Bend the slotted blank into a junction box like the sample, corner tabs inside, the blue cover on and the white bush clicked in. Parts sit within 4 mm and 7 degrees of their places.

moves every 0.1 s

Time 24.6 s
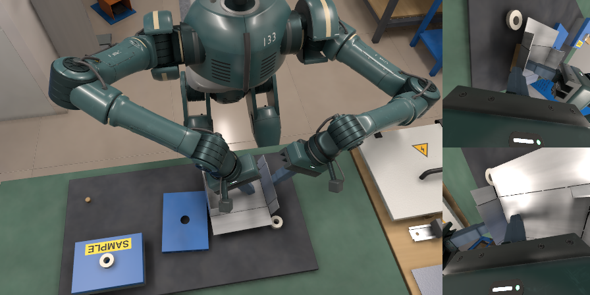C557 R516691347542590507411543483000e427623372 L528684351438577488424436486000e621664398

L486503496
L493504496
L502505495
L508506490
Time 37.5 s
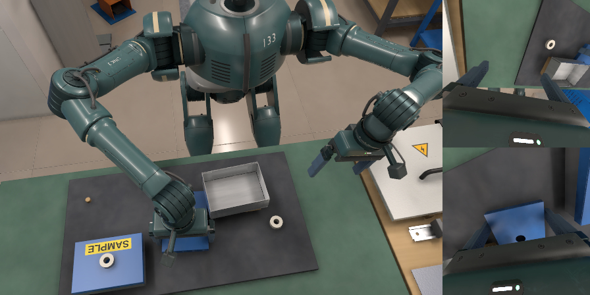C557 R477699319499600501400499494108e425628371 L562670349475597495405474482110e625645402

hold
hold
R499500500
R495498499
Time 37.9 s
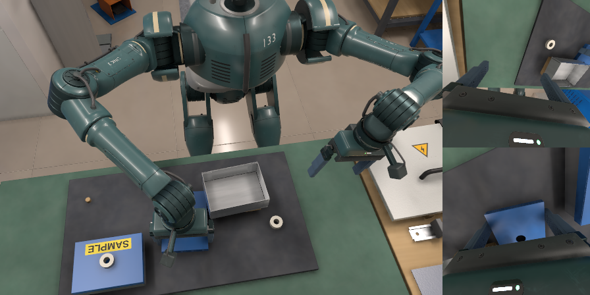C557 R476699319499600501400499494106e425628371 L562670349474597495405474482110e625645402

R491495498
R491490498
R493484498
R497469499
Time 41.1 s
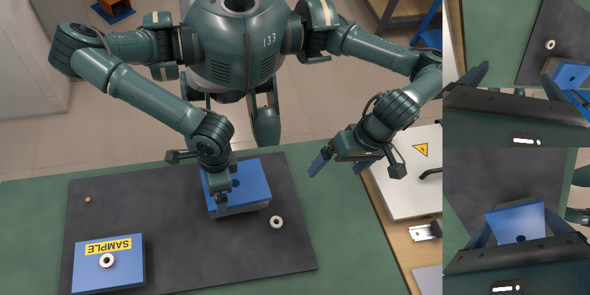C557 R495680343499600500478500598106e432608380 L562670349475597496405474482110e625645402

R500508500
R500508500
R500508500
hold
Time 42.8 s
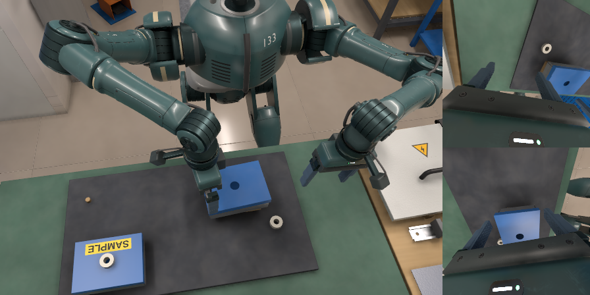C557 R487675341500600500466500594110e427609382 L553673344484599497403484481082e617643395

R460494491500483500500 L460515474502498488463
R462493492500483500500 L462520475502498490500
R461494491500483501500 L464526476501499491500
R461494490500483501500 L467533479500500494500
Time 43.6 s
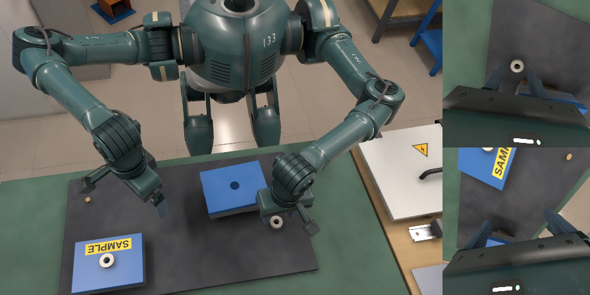C557 R456670334501600500427501568110e406618390 L531690330500600500402500478050e587645380

hold
R499500499
R500500500
L500501500500500500496
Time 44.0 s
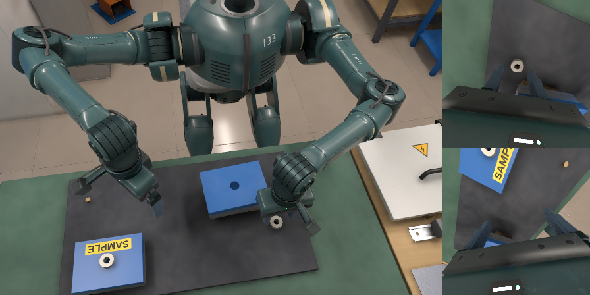C557 R454669334500600500425500566110e405618391 L531690330500600500402500478050e587645380

L499505498
L499510497500500500494
L499513498
L500512499
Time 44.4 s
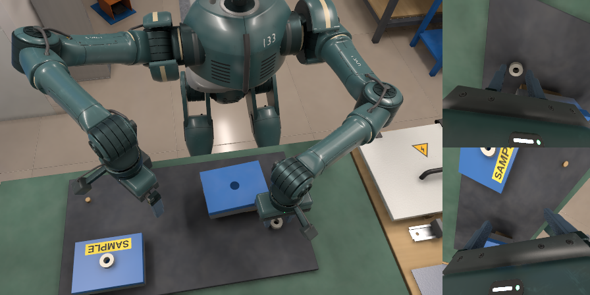C557 R454669334500600500425500566110e405618391 L531694329500600500402500478041e586647379

L501509500
L500507500
L500505500
L500502500500500500497
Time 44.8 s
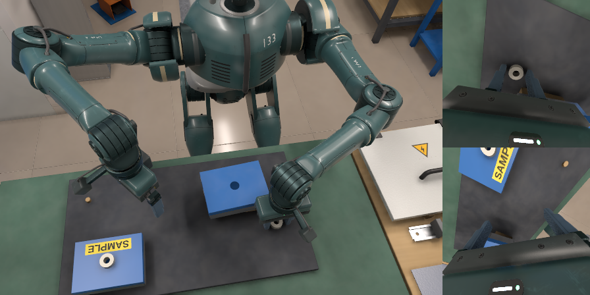C557 R454669334500600500425500566110e405618391 L531697329500600500402500478041e587649379

L500500500500500500497
L500499500500500500470
hold
hold
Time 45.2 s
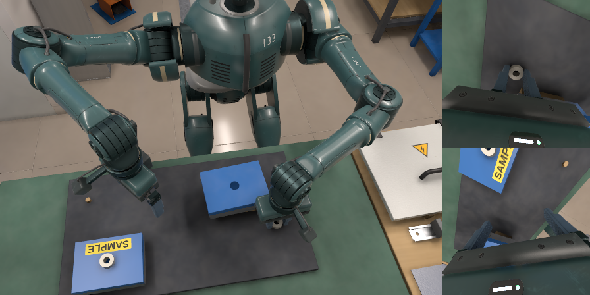C557 R454669334500600500425500566110e405618391 L531697329500600500402500478029e587649379

hold
L500499500
L500493500
L500483500
L499468501
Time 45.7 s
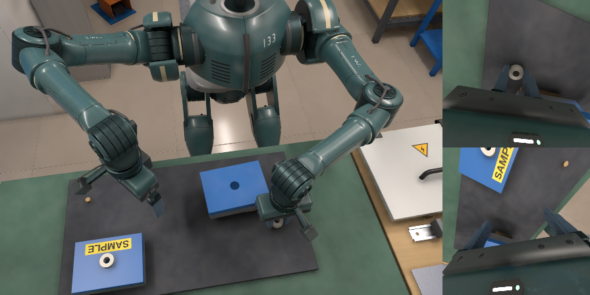C557 R454669334500600500425500566110e405618391 L531694329500600500402500478029e587647379

L496456502
L485458509
L474468517
L464483525
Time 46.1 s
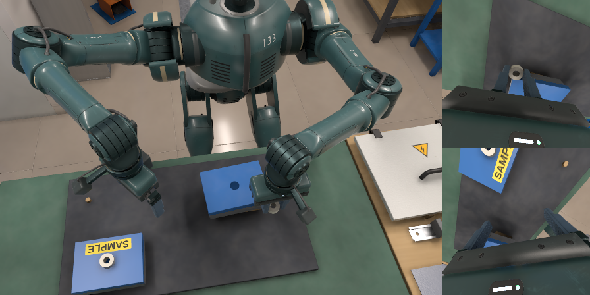C557 R454669334500600500425500566110e405618391 L525678333500600500402500478029e582639380

L459493528
L457500529
L460501527
L475501517
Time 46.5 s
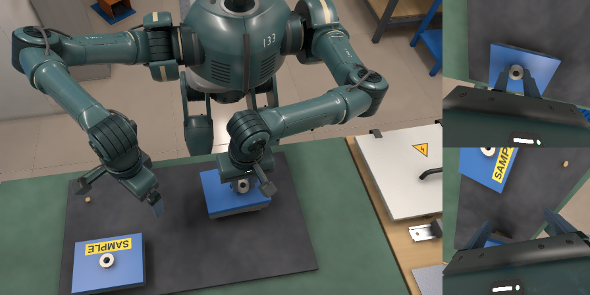C557 R454669334500600500425500566110e405618391 L510676343500600500402500478029e573637379

L491500507
hold
hold
L499501497
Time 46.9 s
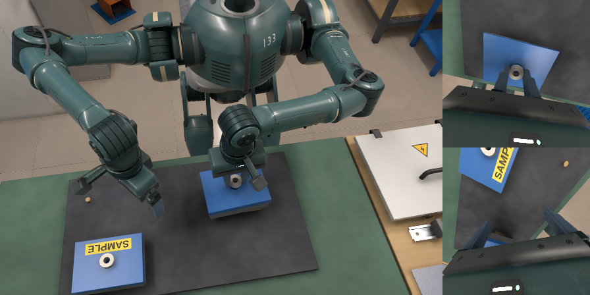C557 R454669334500600500425500566110e405618391 L506676346500600500402500478029e572637379

L499503495
hold
L500502498
L500503499
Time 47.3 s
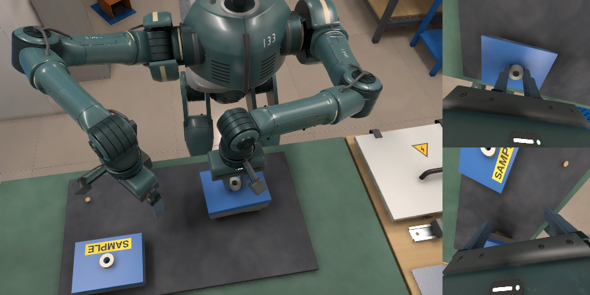C557 R454669334500600500425500566110e405618391 L506677345500600500402500478029e571638379

L500505500
L500507500
L501510500
L501516500
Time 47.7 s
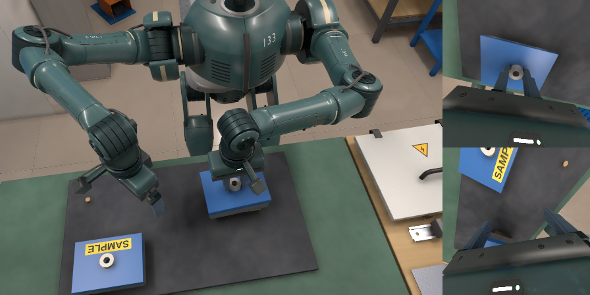C557 R454669334500600500425500566110e405618391 L506678345500600500402500478029e572638379

L501519499
L500516500
L500513500
L500508500501500499500
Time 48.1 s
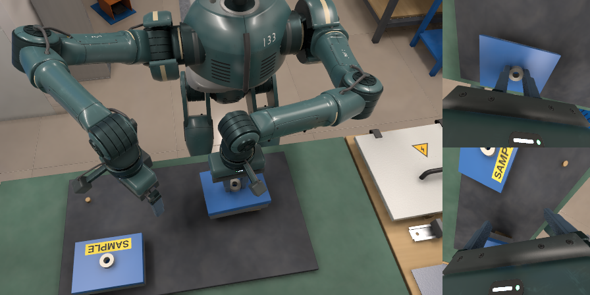C557 R454669334500600500425500566110e405618391 L506680345499600499402499478027e572639379

L500503500
L500498500
L500494500
L500494500
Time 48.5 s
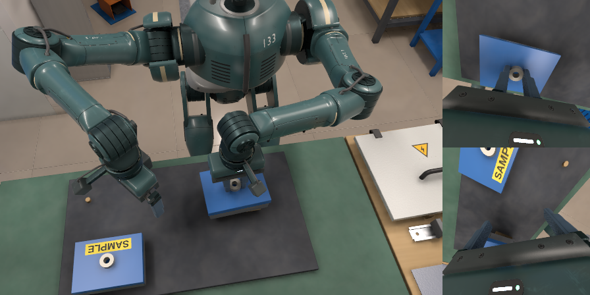C557 R454670334500600500425500566110e405618391 L506679345500600500402500478027e572638379

hold
hold
hold
L501501502
L502502504
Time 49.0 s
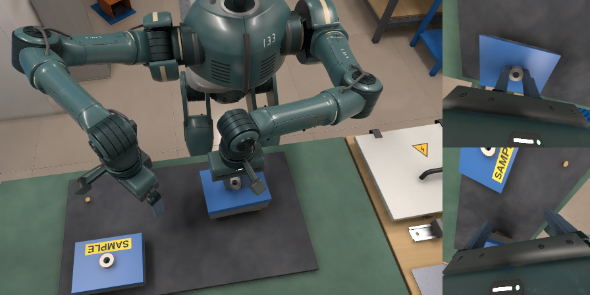C557 R454669334500600500425500566110e405618391 L506678346500600500402500478027e572638379

hold
L500500501500500500510
L499500501
hold
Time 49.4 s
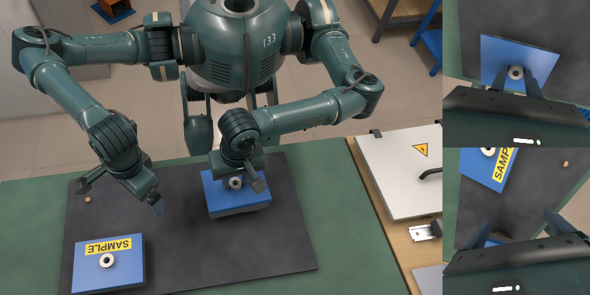C557 R454669334500600500425500566110e405618391 L506678346500600500402500478037e573638379

hold
L500498500500500500507
L500490500
L502478501500500500540e499484504
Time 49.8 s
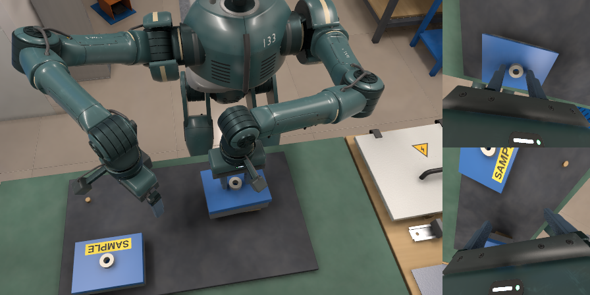C557 R454669334500600500425500566110e405618391 L506676346500600500402500478048e572637379

L512466506500500500540e509472509
L525461512500500500540e523465514
L539467517500500500540e537469517
L546476519501500500539e545475521
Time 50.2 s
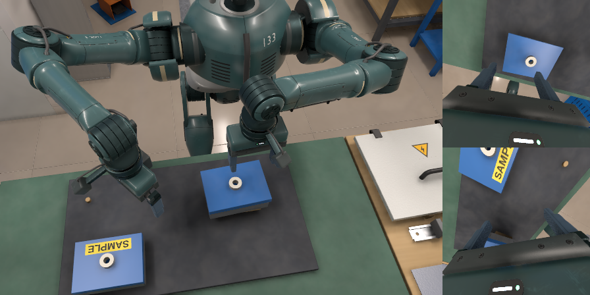C557 R454669334500600500425500566110e405618391 L518662352500600499402500478084e581625384

L550483520e548482523
L548486519e545490522
L531492513e529497514
L512498505
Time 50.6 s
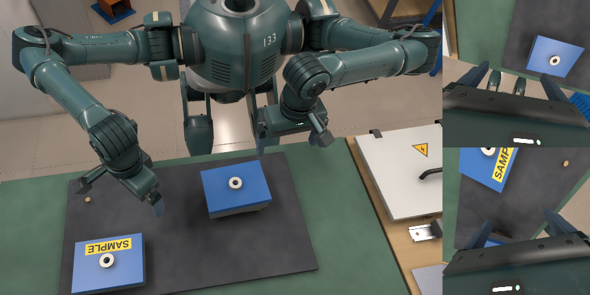C557 R454669334500600500425500566110e405618391 L534657358500600500402500478110e598620392

hold
L500501499500500500500
hold
L500500500
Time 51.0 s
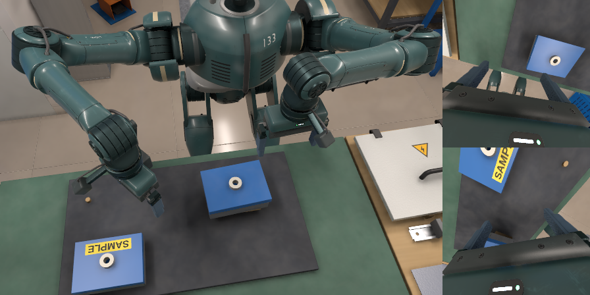C557 R454669334500600500425500566110e405618391 L534657358500600500402500478110e598620392

hold
hold
hold
hold
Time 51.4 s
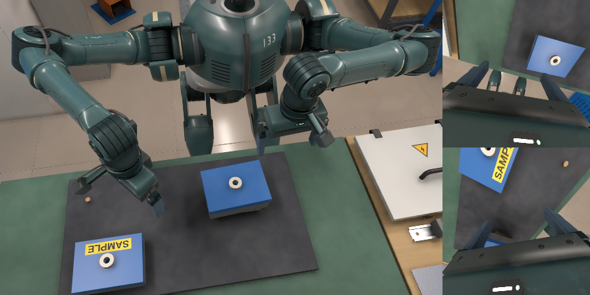C557 R454669334500600500425500566110e405618391 L534657358500600500402500478110e598620392

hold
hold
hold
hold
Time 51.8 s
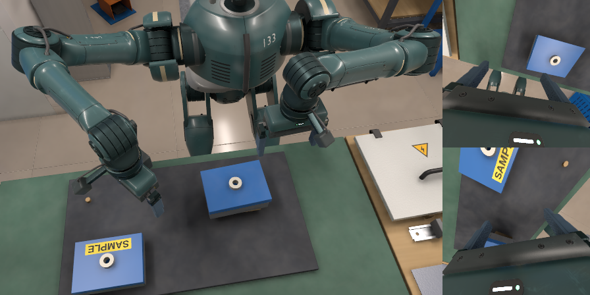C557 R454669334500600500425500566110e405618391 L534657358500600500402500478110e598620392

done
